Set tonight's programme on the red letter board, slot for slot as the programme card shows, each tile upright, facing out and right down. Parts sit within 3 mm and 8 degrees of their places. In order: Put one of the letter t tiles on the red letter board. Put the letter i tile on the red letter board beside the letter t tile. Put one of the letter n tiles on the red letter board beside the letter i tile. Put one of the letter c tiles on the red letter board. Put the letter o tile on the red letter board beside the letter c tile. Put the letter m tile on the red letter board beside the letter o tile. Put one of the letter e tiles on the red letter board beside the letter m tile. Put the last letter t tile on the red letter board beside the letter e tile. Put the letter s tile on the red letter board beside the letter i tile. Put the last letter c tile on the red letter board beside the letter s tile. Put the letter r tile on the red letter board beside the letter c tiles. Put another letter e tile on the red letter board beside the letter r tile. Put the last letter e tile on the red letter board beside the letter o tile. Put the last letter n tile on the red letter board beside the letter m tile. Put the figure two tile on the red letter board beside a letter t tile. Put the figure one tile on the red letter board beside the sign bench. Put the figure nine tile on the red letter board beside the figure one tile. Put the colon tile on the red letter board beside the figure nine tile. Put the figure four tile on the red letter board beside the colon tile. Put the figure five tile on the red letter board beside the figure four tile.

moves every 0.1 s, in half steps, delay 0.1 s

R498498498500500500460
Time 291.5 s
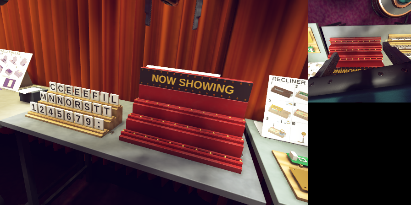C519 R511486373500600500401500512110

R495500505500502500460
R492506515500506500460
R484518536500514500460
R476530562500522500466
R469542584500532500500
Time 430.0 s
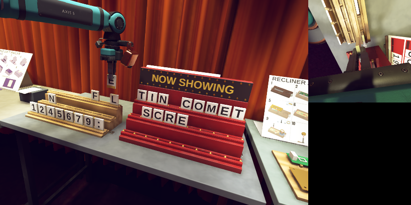C519 R459539447499600501532500595007

R627490444
R627490446
R627492446
R627490446
R627490444
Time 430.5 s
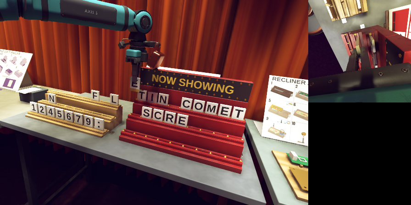C519 R487537435499600501532500595007

R627490446
R625490446
R625490446
R625492446
R627492444
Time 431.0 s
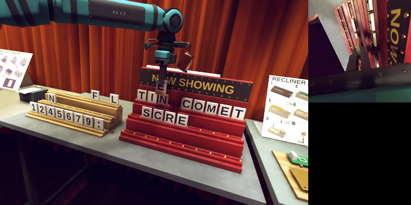C519 R515535424500600500532500595007

R625498446
R623506445
R614526450
R601546455
R568576470
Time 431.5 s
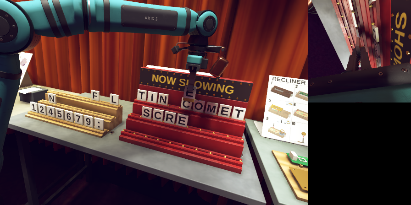C519 R540536413500600500532500595007

R538596483
R510600492
R501588496
R497564497
R497540499
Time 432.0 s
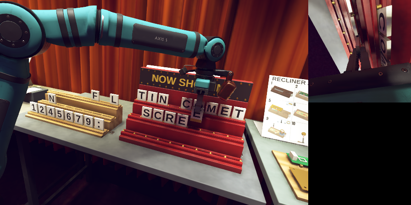C519 R549557409500600500532500595007

R497520499
hold
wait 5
R495496498
hold
hold
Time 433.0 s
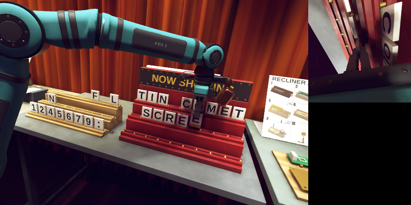C519 R549561410500600500532500595007

hold
hold
R499500498
R499504498
R499508498
R497510499
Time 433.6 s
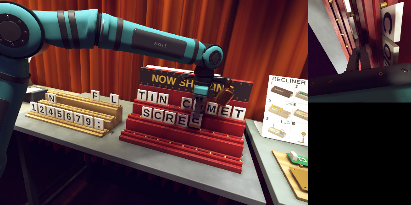C519 R549562409500600500532500595007

R497510499
R497510499
R499510498
R499510498
R499510498
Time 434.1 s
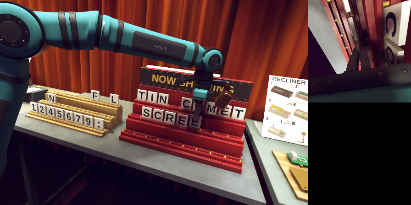C519 R549565409500600500532500595007

R499508498
hold
R499502498
hold
hold
R497496499500500500500
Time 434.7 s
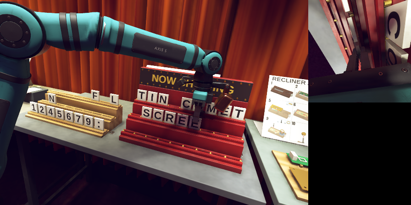C519 R549566410499600500532500595007

hold
hold
hold
R497498499500500500513
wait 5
R499496498
R499486496501500497500
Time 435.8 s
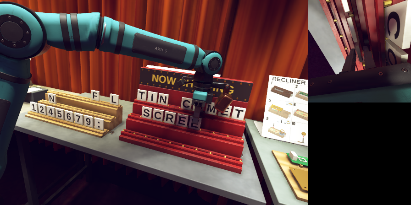C519 R549566410499600500532500595020

R497474497
R485458501
R470450506
R438454517
R408466527
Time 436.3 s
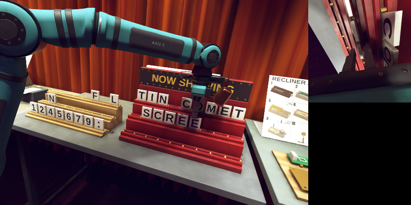C519 R546560410500600500533500595020

R383478536
R373490537
R369496539
R369500539
R369500538
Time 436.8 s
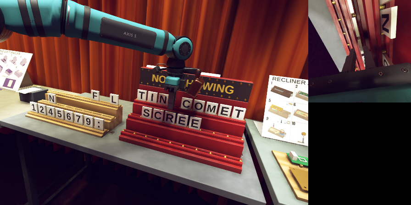C519 R521557418501600500533500595020

R369500539
R369500539
R369500539
R369500539
R369500539
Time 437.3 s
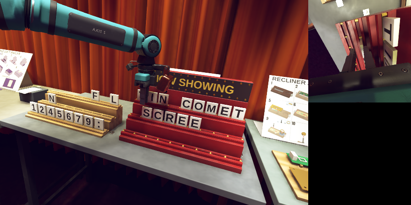C519 R496558426501600500533500595020

R369500539
R371500538
R371500538
R369500539
R369500539
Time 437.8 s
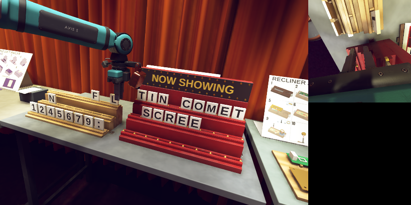C519 R465558436501600500533500595020

R370500540
R370500540501500502500
R370502540
R369500539
R369500539
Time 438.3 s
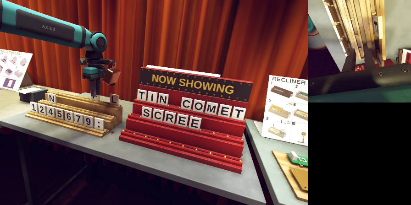C519 R436559445501600500533500595020

R369500539
R370500541
R370502541
R370502541
R370504541
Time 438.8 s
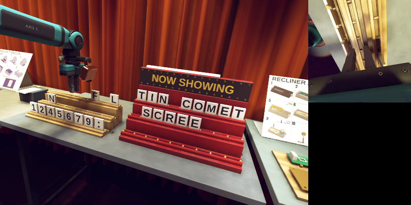C519 R408560453501600500533500595020

R372506540
R378514538
R389524534
R417540524
R450554515
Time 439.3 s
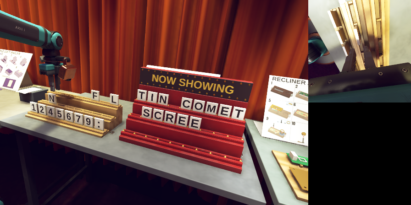C519 R382563462501600500533500595020

R479552507
R494540502
R498522501
hold
hold
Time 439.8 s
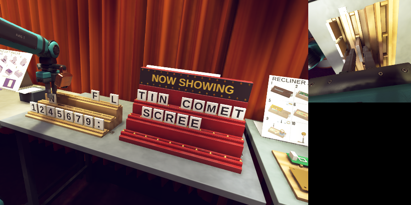C519 R378573463500600500533500595020

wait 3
R501498497
hold
R502498499
R502498499
hold
hold
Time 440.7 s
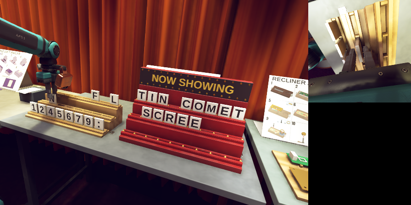C519 R378573463500600500533500595020

hold
R499498498500500500480
hold
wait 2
R499494498
R499482498
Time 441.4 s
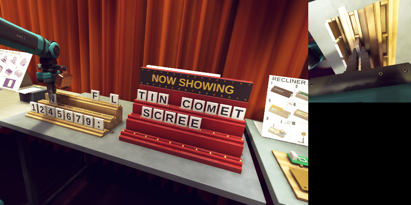C519 R378573463500600500533500595007

R501462497
R507434496
R522414490
R549408483
R579420473
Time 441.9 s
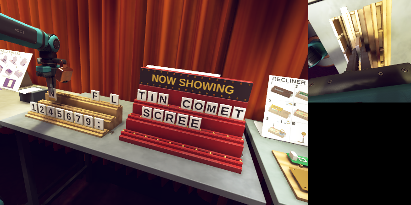C519 R379563463500600500532500595007

R605440466
R618458462
R624472460
R627480458
R627484457
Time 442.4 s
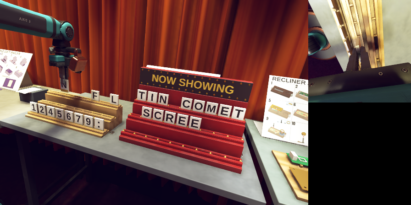C519 R400551456499600500532500595007

R629484456
R627484456
R629484458
R627484458
R629484458
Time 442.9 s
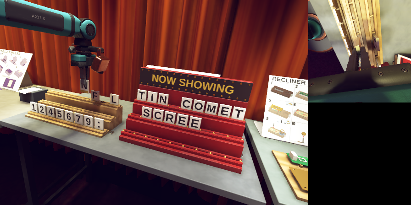C519 R428547447499600501532500595007

R627484458
R627486458
R627486458
R627484456
R627484456
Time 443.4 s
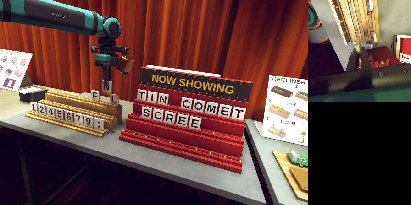C519 R456544439499600501533500595007

R627484458
R629486458
R627484458
R627484458
R625484459
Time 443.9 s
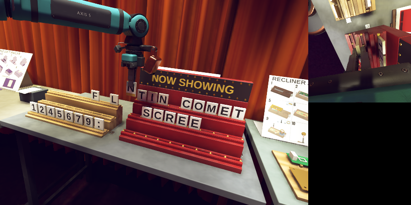C519 R484541430499600501533500595007

R627486458
R627484458
R627484458
R625484457
R625484457
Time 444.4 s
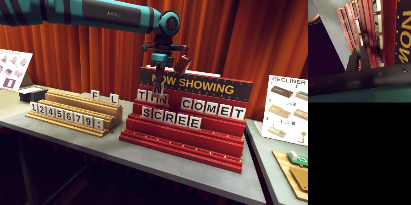C519 R512537421499600500532500595007

R625484457
R625484459
R624488460
R623496458
R617512460
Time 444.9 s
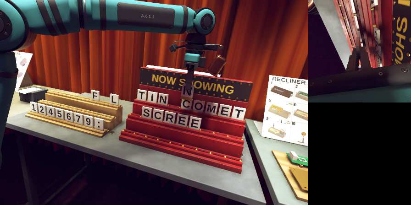C519 R540534412500600500533500595007

R604536464
R579562473
R545588484
R518598492
R502594495
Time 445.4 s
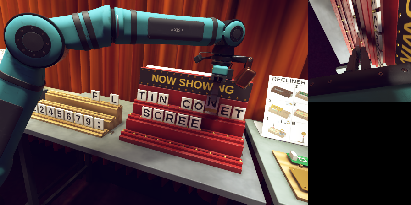C519 R561544405499600500532500595007

R499578498
R497554499
R497532499
hold
R497502499
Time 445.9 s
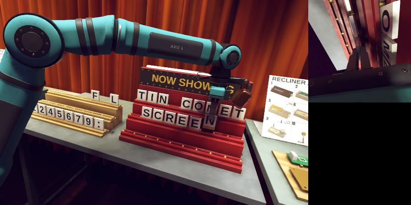C519 R562561405500600500533500595007

R497498499
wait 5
R495496498
hold
hold
R497496499
